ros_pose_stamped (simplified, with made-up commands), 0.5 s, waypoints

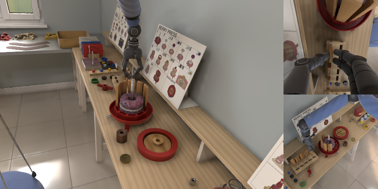R 865 -72 940, 0 0 -100, -97 25 0, 12, tips 0 -17 177, 15 17 178, -15 16 178. Base. Camera 306 -1027 1452, 48 72 -50, 85 -52 8
pose: {position: {x: 0.8654, y: -0.0718, z: 0.9396}, orientation: {x: 0.612, y: -0.791, z: 0.002, w: 0.001}}
gripper: {position: 0.0117}
thumb: {thumb_x: 0.0000, thumb_y: -0.0174, thumb_z: 0.1767}
index: {index_x: 0.0152, index_y: 0.0171, index_z: 0.1778}
middle: {middle_x: -0.0152, middle_y: 0.0164, middle_z: 0.1783}
base: {forward: 0.0000, left: 0.0000, turn_left: 0.000}

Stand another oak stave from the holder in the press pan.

pose: {position: {x: 0.8661, y: -0.0719, z: 0.9394}, orientation: {x: 0.612, y: -0.791, z: 0.002, w: 0.001}}
gripper: {position: 0.0000}
thumb: {thumb_x: 0.0000, thumb_y: -0.0016, thumb_z: 0.1702}
index: {index_x: 0.0152, index_y: 0.0062, index_z: 0.1743}
middle: {middle_x: -0.0152, middle_y: 0.0042, middle_z: 0.1735}
